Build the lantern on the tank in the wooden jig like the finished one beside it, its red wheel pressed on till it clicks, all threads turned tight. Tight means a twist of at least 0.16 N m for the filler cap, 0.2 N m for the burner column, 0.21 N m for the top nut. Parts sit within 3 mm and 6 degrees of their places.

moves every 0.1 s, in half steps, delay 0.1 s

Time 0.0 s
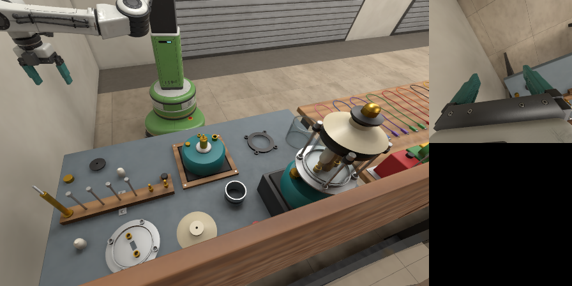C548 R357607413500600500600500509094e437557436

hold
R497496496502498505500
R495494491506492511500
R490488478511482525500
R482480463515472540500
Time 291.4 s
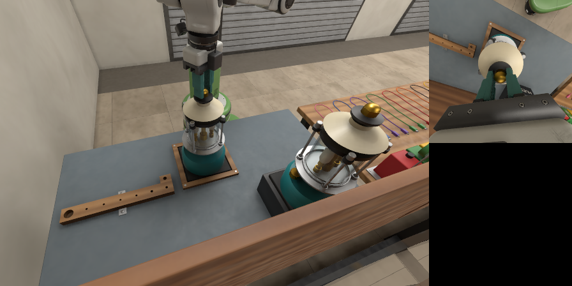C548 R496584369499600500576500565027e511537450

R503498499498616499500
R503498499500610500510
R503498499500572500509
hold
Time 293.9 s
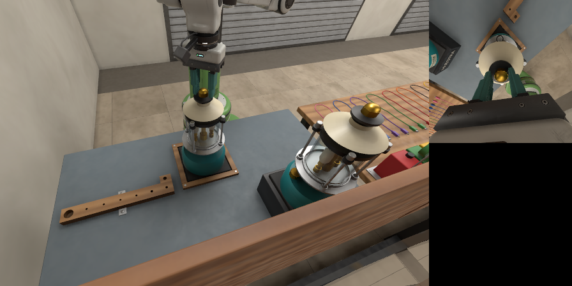C548 R496584369500600500401500510036e510538450

R500500500500382500500
R499498502500384500500
R499498502500384500500
R500498500500382500500
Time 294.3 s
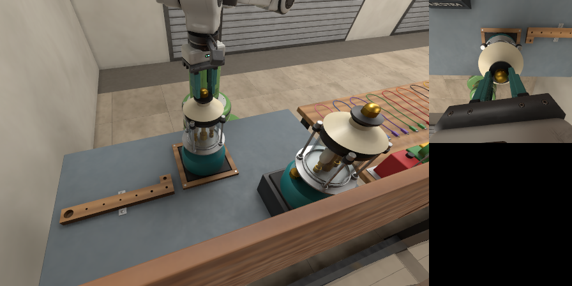C548 R496584369500600500426500433036e511538450

R500500500500382500500
R500500500500382500500
R500500500500384500500
R500498500500384500500
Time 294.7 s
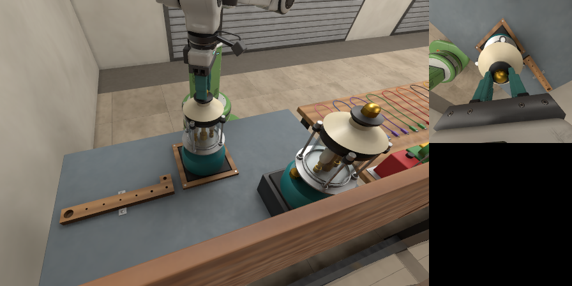C548 R496584369500600500491500400036e511538450

R502498501500382500500
R502498501500390500464
R500500500500430500500
R500500500500472500500
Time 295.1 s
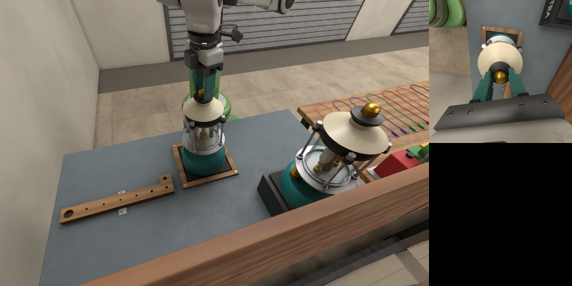C548 R496584369500600500567500426033e511538449

R500500500
hold
hold
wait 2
R500500500500550500500
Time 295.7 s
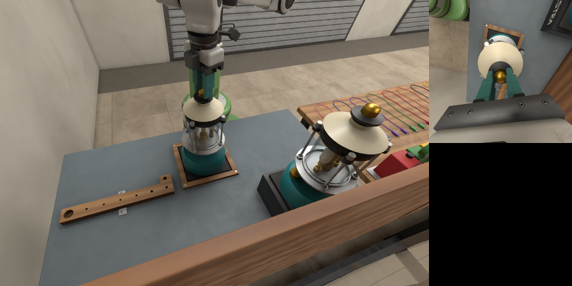C548 R496584369500600500569500427027e511538449

R500500500500598500500
R500500500500620500500
R500500500500622500500
R500500500500622500500
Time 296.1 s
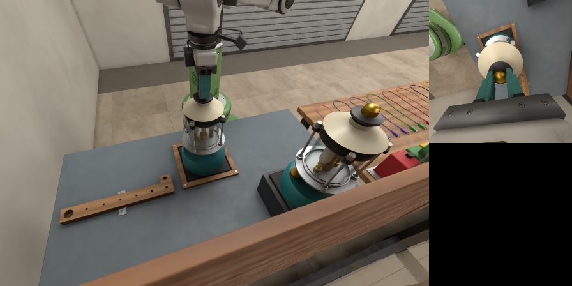C548 R496584369500600500498500400027e511538449

R500500500500622500500
R502500501500624500500
R502500501500624500500
R501500503500622500500
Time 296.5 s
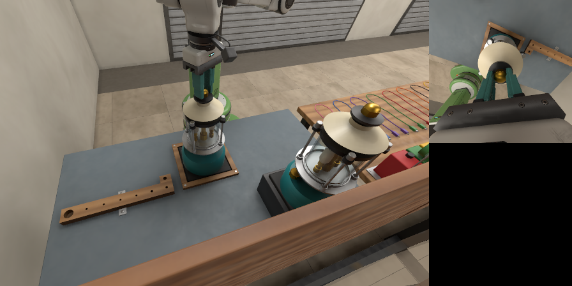C548 R496584369500600500421500438027e511538450

R501500503500622500500
R501500503501622498500
R502500501501622498500
R502500501501624498500
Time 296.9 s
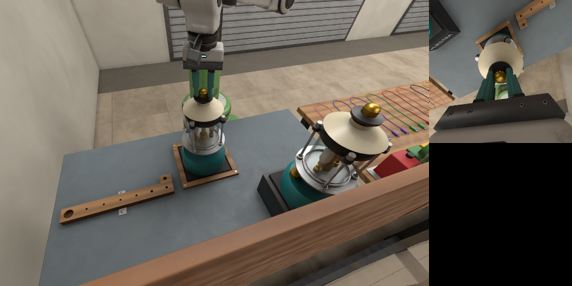C548 R496584369500600500402500521027e511538450

R504500502501624498500
R504500502500624500500
R504500502500624500500
R502500501500624500500
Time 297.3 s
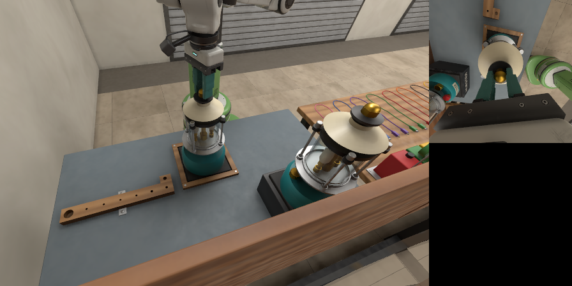C548 R496584369500600500444500583027e510537450

R501500498500624500500
R500500500500624500500e501506498
R500500500500616500500
R500498500500576500500
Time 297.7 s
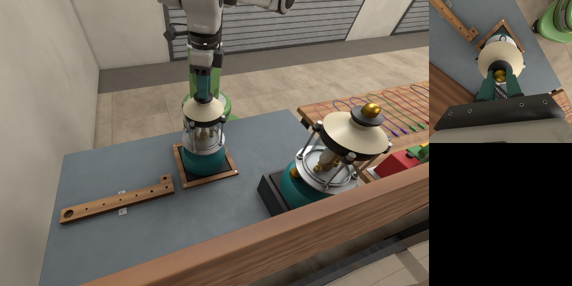C548 R497584369500600500536500593025e511538450

R499498502500532500500
hold
hold
R499498502500504500510
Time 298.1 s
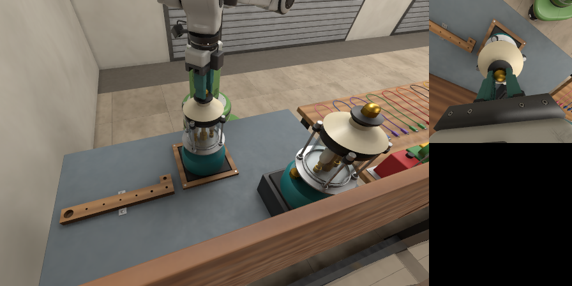C548 R497584369500600500548500588025e511538450

hold
hold
hold
hold
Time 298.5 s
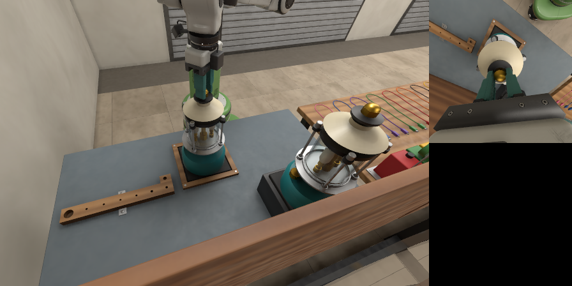C548 R497584369500600500549500587035e511538450

hold
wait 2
R500486500500500500540
R501468503500500500540
R508442515500500500540
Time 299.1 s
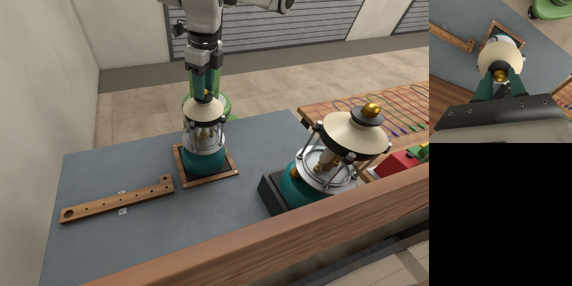C548 R497582369500600500550500587035e511536450

R518424533500500500540
R530424558500500500540
R541440578500500500540
R542456581501500498540
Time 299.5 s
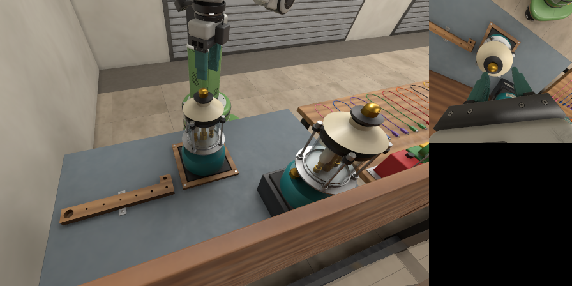C548 R501568378499600500550501587058e504528461

R537468568501500498532
R527478546
R517488530
hold
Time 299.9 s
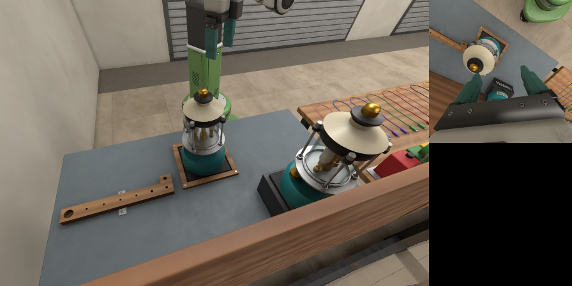C548 R507562390499600499550501587089e499525469

hold
hold
R502500501
hold
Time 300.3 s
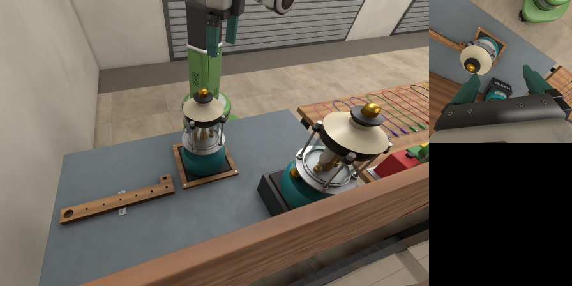C548 R508561391500600500550500587094e499525470

R500498500
hold
hold
hold
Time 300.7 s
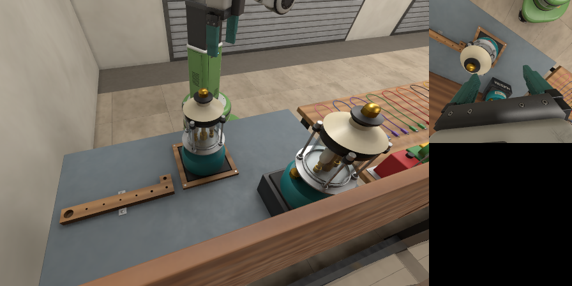C548 R508561391500600500550500587094e499524470

hold
hold
hold
hold
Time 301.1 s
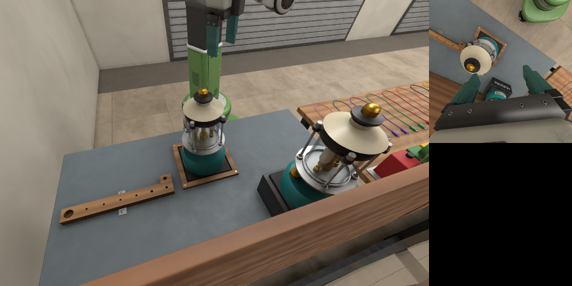C548 R508561391500600500550500587094e499524470

done
